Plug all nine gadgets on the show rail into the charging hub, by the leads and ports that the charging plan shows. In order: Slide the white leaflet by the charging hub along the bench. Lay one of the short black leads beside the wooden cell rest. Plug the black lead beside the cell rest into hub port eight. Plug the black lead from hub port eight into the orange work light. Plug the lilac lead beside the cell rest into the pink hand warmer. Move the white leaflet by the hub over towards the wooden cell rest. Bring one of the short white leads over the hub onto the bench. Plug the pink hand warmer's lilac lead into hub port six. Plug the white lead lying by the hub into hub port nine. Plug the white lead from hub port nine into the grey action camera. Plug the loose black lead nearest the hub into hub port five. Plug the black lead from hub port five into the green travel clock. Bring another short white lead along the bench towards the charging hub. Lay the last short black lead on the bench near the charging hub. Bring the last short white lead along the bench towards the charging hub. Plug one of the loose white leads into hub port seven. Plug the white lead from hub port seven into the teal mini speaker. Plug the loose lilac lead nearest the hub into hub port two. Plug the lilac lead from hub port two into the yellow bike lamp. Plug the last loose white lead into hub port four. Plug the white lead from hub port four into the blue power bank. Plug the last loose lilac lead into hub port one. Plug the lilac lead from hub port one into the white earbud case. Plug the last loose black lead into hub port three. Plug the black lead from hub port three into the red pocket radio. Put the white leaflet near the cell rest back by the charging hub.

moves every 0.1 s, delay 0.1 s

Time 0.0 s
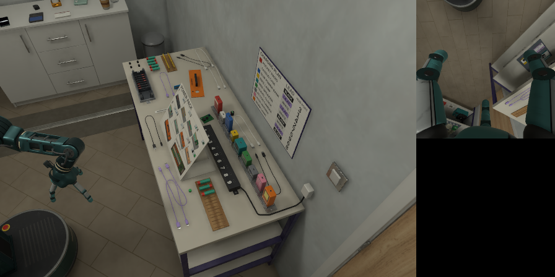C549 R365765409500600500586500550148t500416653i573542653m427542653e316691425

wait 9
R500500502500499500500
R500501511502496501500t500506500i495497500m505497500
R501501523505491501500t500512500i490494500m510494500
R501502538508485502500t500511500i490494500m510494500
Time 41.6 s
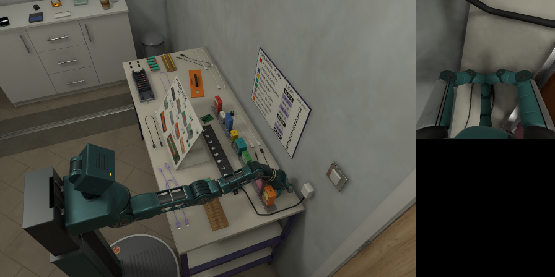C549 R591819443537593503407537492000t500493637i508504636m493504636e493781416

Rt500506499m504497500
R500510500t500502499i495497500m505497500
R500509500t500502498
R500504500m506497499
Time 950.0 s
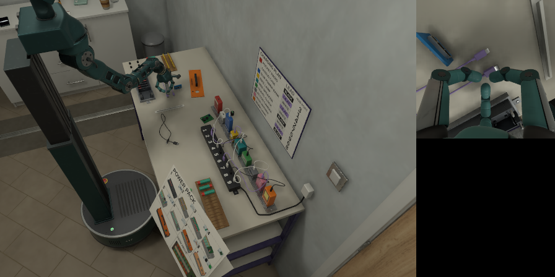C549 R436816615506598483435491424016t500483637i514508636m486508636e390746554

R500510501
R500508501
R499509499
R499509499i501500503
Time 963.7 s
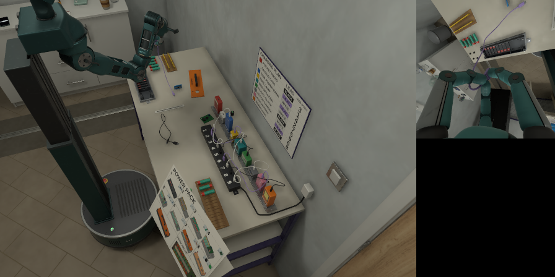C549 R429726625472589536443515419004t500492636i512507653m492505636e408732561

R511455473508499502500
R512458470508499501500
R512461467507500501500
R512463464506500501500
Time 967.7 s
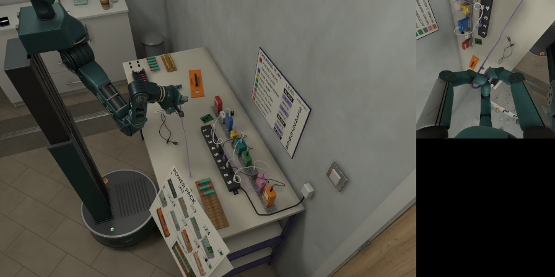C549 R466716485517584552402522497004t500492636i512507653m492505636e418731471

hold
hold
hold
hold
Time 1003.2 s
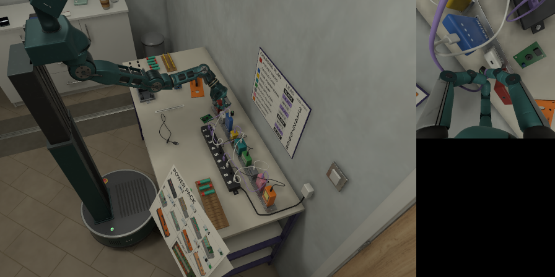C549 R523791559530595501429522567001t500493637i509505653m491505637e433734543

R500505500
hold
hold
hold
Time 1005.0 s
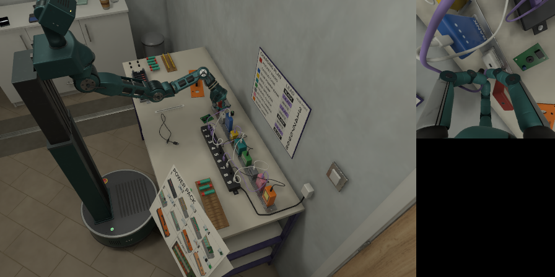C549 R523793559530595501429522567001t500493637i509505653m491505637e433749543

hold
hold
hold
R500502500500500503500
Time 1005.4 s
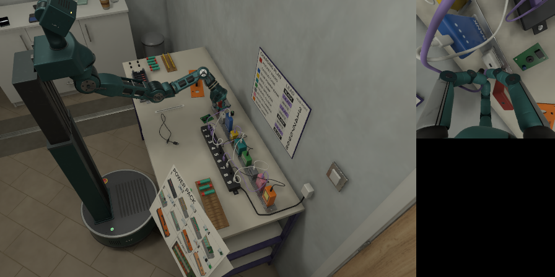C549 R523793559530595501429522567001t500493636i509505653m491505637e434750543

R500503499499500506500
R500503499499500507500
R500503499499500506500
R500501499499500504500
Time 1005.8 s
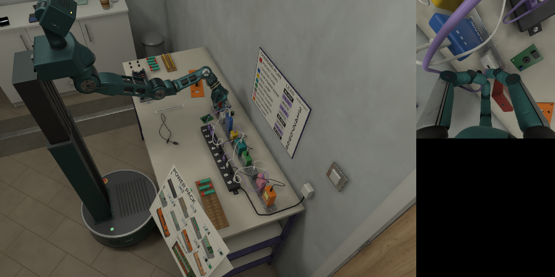C549 R522795559522597500428517567001t500493636i509505653m491505637e436746543

hold
hold
hold
hold
R501504500502499500500
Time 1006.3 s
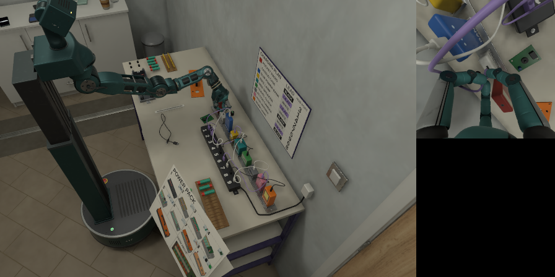C549 R522795558520598499428516567001t500493636i509505653m491505638e438743544

R501507501503498501500
R501507500
R501505500
R500505500
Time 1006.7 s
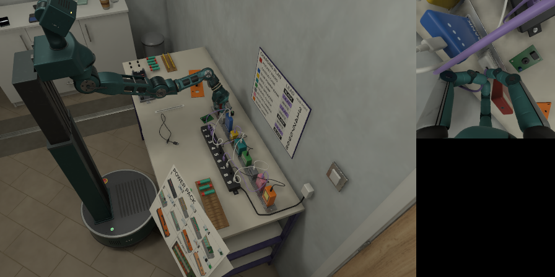C549 R523797559519598502426513566001t500493636i509505653m491505638e438743543

R500505500
R499508500
R499510500
R499513500
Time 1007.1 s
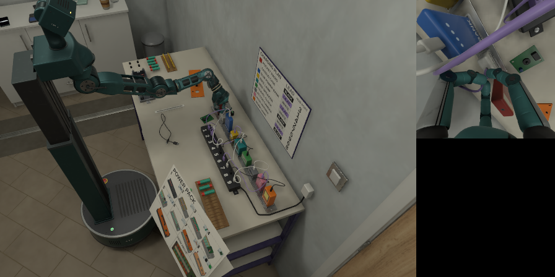C549 R523798559520598502426514566001t500493636i509505653m491505637e438743543

R499516499
R498517499
R498518499i508504500
hold
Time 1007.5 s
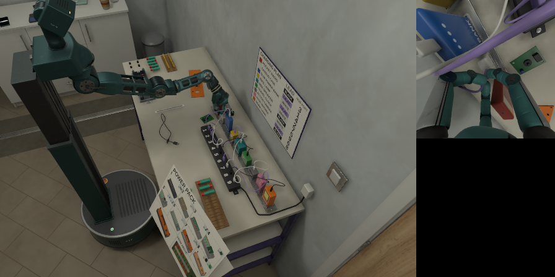C549 R523800559521598502426514566002t500493635i509505653m491505637e438743543

Ri508504500
Ri503502499
Ri498499499
R497513500
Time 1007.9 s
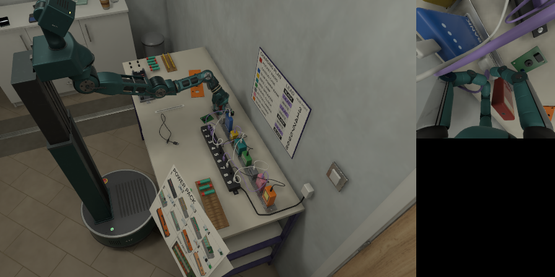C549 R523800559521598502426514566007t500493634i516509653m491505636e438743543

R497508500
R498503500
R499501501
R499498501
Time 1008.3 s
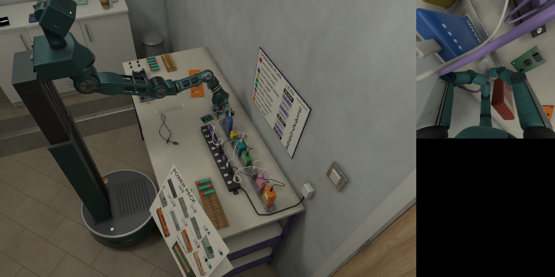C549 R523800558520598502426513566005t500493635i513508652m491505636e438743543

R498497501
Ri499499500
hold
hold
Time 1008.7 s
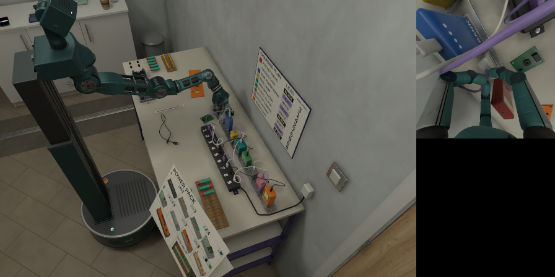C549 R523799559519598502426513566004t500493636i513507652m491505637e438743543

Rt500508500i511507490m511494498
R499500500t500510498i511506483m513493495
R499501500t500509498i510506484m512493495
Rt500508496i506503492m511493494
R500503500i504502498
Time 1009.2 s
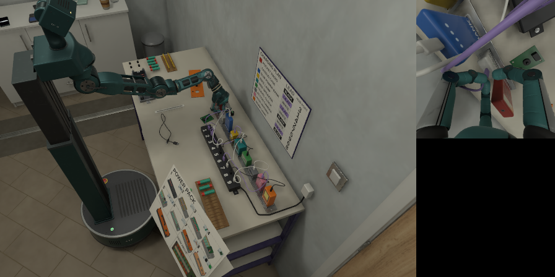C549 R523798559520598502426514566010t500494640i520512637m491505641e438743543

R499501500t500507496i503502501m510494494
R498496500
R497490500
R496480501i501501500
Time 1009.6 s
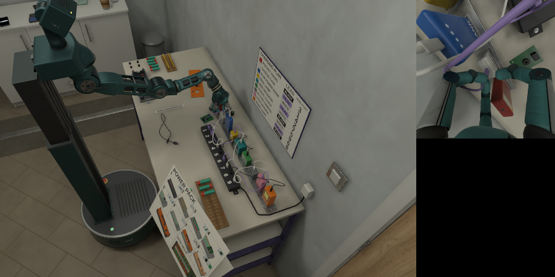C549 R522798558519598502426513566013t500494641i525514636m491505642e438744543

R495468501t500506495m509495493
R493457500i501501500m509495493
R490460498
R494474499
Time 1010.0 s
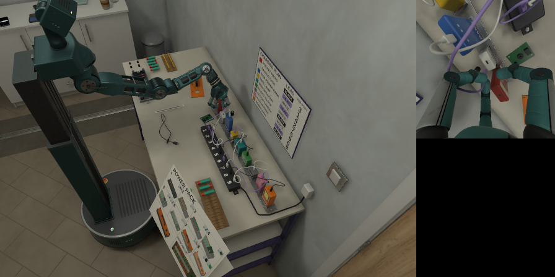C549 R520786559520598502426513566014t500494641i526515636m491505642e437745543

R498491500
R500500500
hold
hold
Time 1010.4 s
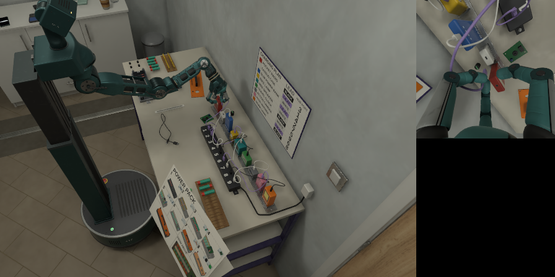C549 R519780559519598502426513566014t500494641i526515636m491505642e437745543

Rt500507495i499500500m510494493
Rt500509493i496498498m513492490
Rt500512491i492495496m517490486
Rt500514489i490494495m519489483
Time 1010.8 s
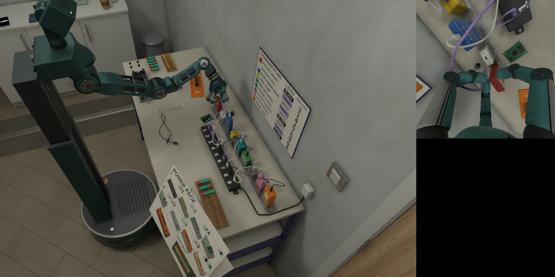C549 R519780558519598502426513566013t500494641i525515636m491505642e437745543

hold
Ri497498499
hold
hold
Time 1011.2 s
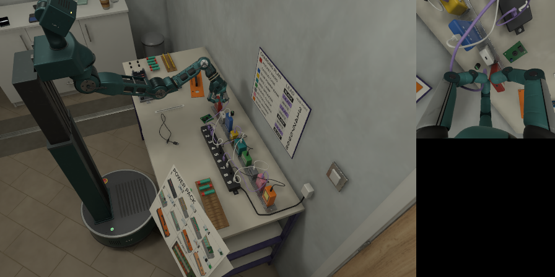C549 R519780558519598502426513566006t500495640i516509631m492505642e437745543

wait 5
Rm519489483
hold
hold
R502502499499497501500
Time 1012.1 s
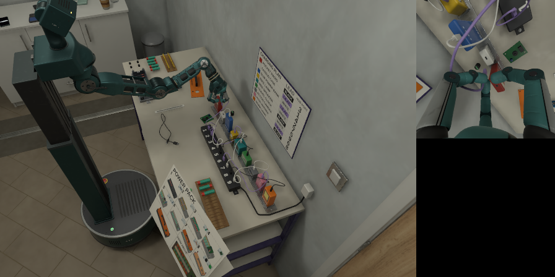C549 R519780558519598502426513566006t500495640i516509632m492505642e437745543

R504504499499494503500
R505505499499492504500
R504505499498492504500
R504506499498492504500
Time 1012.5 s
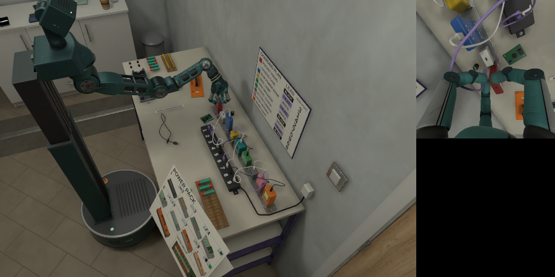C549 R520781558515599502420511559006t500495640i516509632m492505642e438743543

R504505499499493503500
R504505499499493503500
R503505499498493503500
R503503499499495502500
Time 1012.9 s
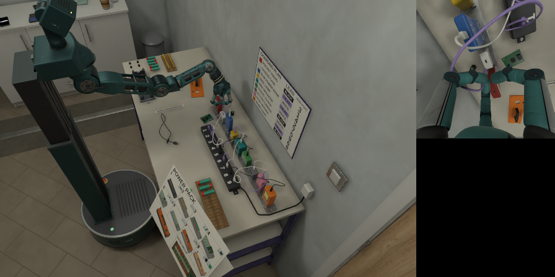C549 R521784558509600501414508550006t500495640i516509632m492505642e440739542

hold
hold
hold
R499502500e500503500
R500509500e500509500
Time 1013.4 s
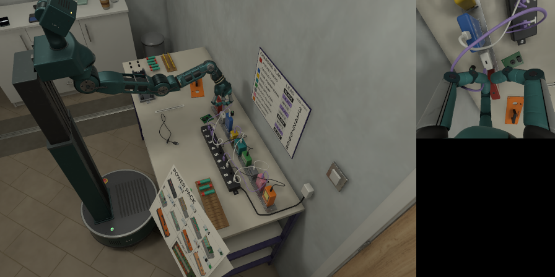C549 R522784557508600500412507548006t500495640i516509632m492505642e441738541

R500518500e500516500
R500522500e500519500
R500521500e500518500
R500515500e501516501
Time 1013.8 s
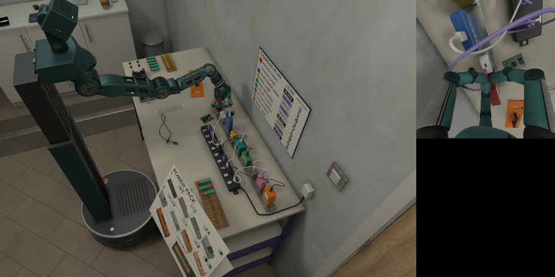C549 R522790557508600500412507548006t500495640i516509632m492505642e441743541

Re501511501
hold
hold
hold
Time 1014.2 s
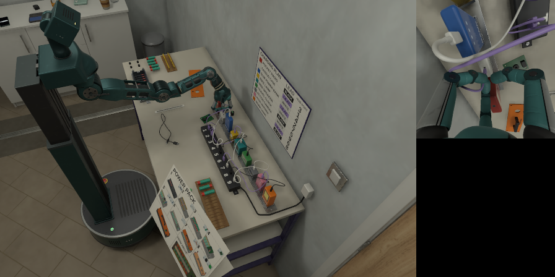C549 R522794557508600500412507548006t500495640i516509632m492505642e441748541

hold
hold
R500500501499500500500
hold
hold
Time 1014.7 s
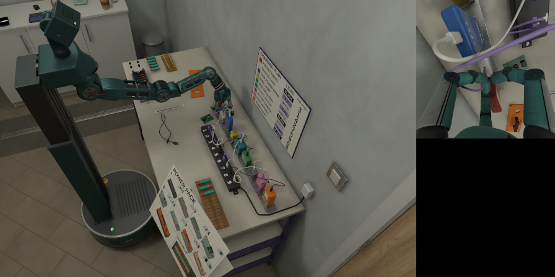C549 R522794557508600500412507548006t500495640i516509632m492505642e441748542

hold
R501502500500498501500
R502504500500497501500
R502504500499496501500
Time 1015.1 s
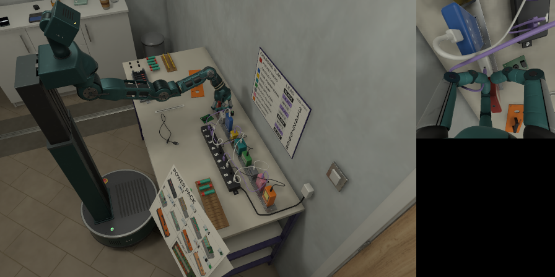C549 R522795558507600499412507546006t500495640i516509632m492505642e441747542

R501503500499496501500
R501502500
hold
hold
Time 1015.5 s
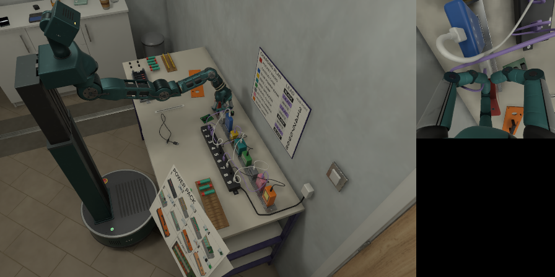C549 R523796558506600499410506542006t500495640i516509632m492505642e442746542

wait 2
R499500501
R499501502
hold
R500502501
